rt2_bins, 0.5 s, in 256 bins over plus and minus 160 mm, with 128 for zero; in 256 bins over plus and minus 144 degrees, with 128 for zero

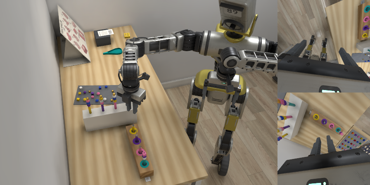R 514 -378 294, 0 0 -100, 28 96 0, 20. L 402 -33 340, 0 0 -100, 0 -100 0, 110. Base. Camera 1224 -125 1113, -69 -21 -69, -28 96 -2

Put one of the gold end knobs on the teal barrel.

0 43 59 127 128 128 161 208 128 128 128 128 128 128 0 128 128 128
